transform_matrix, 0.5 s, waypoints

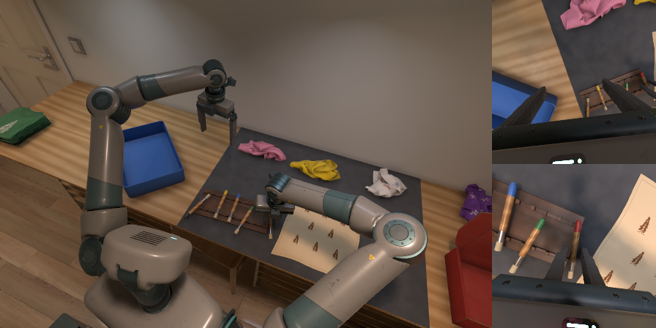R 507 -78 924, 11 6 -99, 47 -88 0, 31. L 619 242 1127, 0 0 -100, 0 -100 0, 128. Base. Camera -1 -242 1820, 59 33 -74, 52 -85 3
right matrix: 0.874 0.474 0.105 0.507 0.471 -0.880 0.057 -0.078 0.120 0.000 -0.993 0.924; gripper: 0.031
left matrix: 1.000 0.000 -0.002 0.619 0.000 -1.000 0.000 0.242 -0.002 0.000 -1.000 1.127; gripper: 0.128
base: 0.000 0.000 0.000

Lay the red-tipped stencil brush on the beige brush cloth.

right matrix: 0.874 0.474 0.104 0.507 0.471 -0.880 0.055 -0.078 0.117 0.001 -0.993 0.924; gripper: 0.023
left matrix: 1.000 0.000 -0.001 0.620 0.000 -1.000 0.000 0.241 -0.001 0.000 -1.000 1.127
